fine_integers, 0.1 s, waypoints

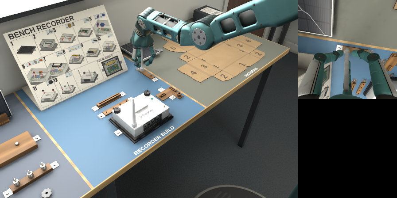R 674 -2 852, 0 0 -100, -94 34 0, 26, tips 0 -21 153, 18 11 152, -19 11 153. Base. Camera -83 643 1486, 56 -51 -65, -67 -74 1
67356,-155,85217,18075,-25677,3,2633,0,-2133,15269,1843,1064,15242,-1887,1089,15263,0,0,0

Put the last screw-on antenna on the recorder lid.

67365,-154,84207,18036,-25621,-77,2623,0,-2141,15268,1773,1072,15238,-1892,1103,15259,-81,0,1
